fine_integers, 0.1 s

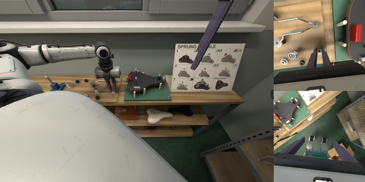R 372 10 352, 0 0 -100, 0 -100 0, 128. L 338 450 32, 0 -1 -100, 68 -73 1, 19. Base. Camera 130 54 465, 51 46 -73, 67 -75 0
37234,1028,35250,-31410,-19,-2,12800,33821,44956,3238,29173,11473,-7,1889,0,0,0

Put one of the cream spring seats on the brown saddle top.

37227,1006,35256,-31408,-19,-4,12800,35030,43755,6338,29179,11470,-16,0,-3,1,0
